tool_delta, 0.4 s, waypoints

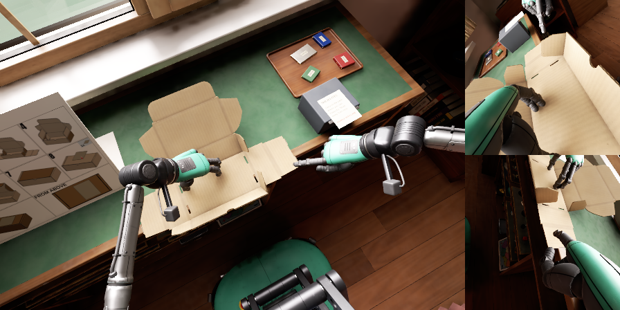R 241 668 215, 13 99 -3, -97 13 21, 0, tips 32 83 87, 26 144 96, 5 40 64, -10 37 59, -21 38 54. L -116 680 193, 1 100 1, -85 1 -52, 77, tips 14 0 124, 23 -92 125, 6 -90 124, -10 -41 64, -22 -39 59. Base. Camera 1476, -4 93 36, 100 5 0

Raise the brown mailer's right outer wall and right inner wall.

R516464516496502509500i500500500m500499500r500500500l500500500 L502502511499501500501t501499500i501500500m500498500l500500500 B500500500
